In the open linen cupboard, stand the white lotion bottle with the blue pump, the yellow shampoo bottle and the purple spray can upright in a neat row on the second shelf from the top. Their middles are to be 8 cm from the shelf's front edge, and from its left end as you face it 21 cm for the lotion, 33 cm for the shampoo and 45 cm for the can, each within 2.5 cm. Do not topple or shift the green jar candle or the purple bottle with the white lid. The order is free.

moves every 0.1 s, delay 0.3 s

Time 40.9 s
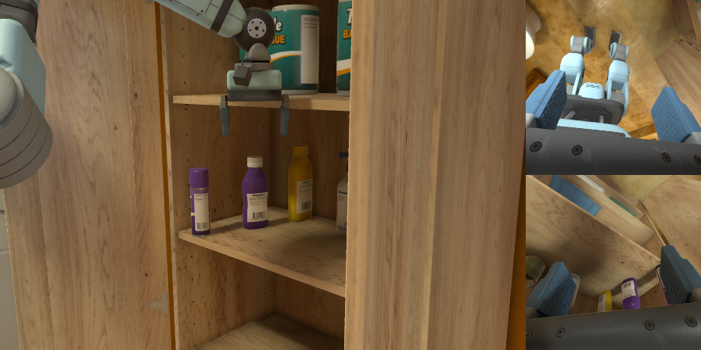C512 R497530479500600500400500499094e409441461 L363525485500600500600500501094e265495491

hold
R502500495497497500500
R505501488493491501500
R507502483490488501500
R508502480489486501500
R508502479488485501500e507502503
R509502479488486501500
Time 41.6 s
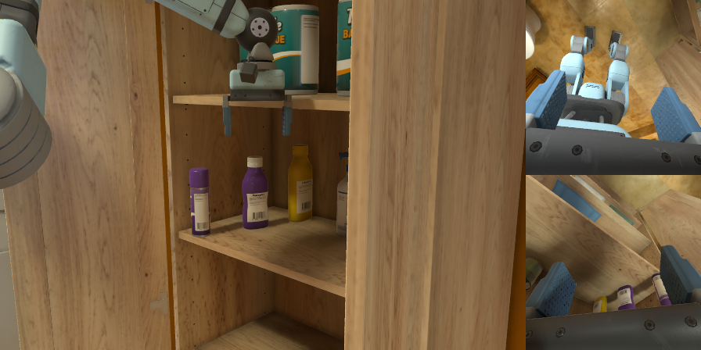C512 R499530475500600493400499490094e410442462 L363525485500600500600500501094e265495491

R509501479489486501500
R509501479489485502500
R509501479488485502500
R509501480488485502500e504503504
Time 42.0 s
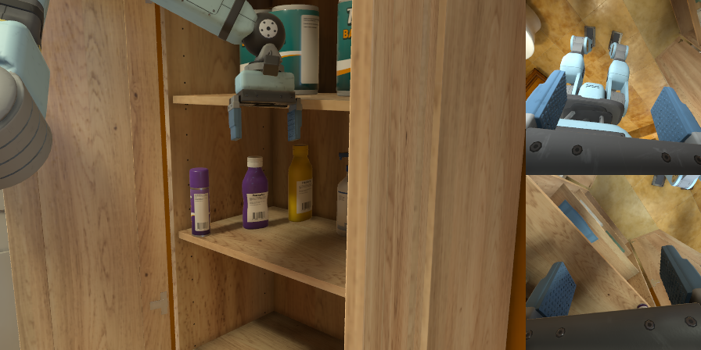C512 R503531466502597475405494469094e412443463 L363525485500600500600500501094e265495491

R508501480488486502500e504503503
R508500479488486502500
R508500480488486502500
R509500481488486502500
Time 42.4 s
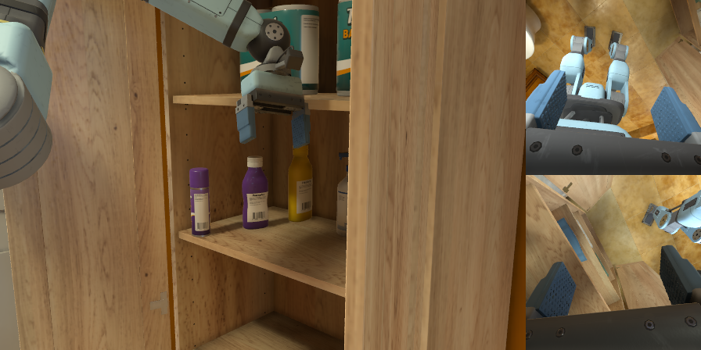C512 R507532457506591459415483450094e415444465 L363525485500600500600500501094e265495491

R509500481488486502500
R509500481487487503500
R508500481487487503500e501507507
R509499482487487502500e500507507
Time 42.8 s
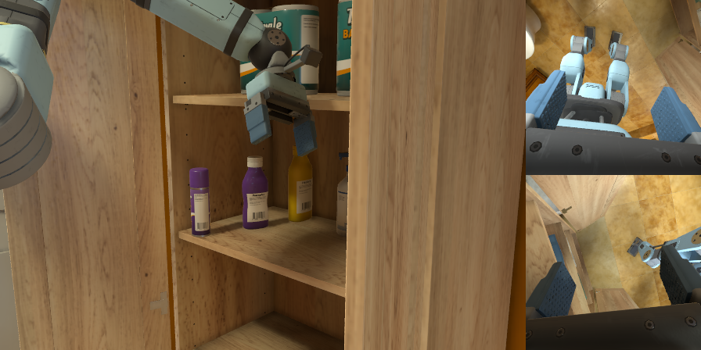C512 R510532449512584447427471438094e416447468 L363525485500600500600500501094e265495491

R509499482486487502500e499510509
R508499483486488502500
R508498484486488502500
R509497484486488502500
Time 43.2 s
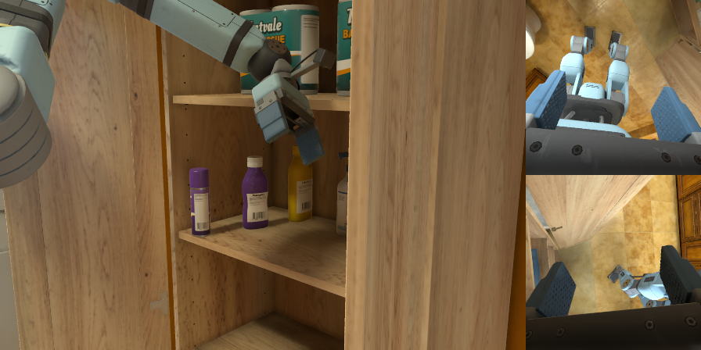C512 R514531439523571433444453432094e416450471 L363525485500600500600500501094e265495491

R509497485485489502500
R509497486485489502500
R508497486485489503500
R508496487485490503500e498519511
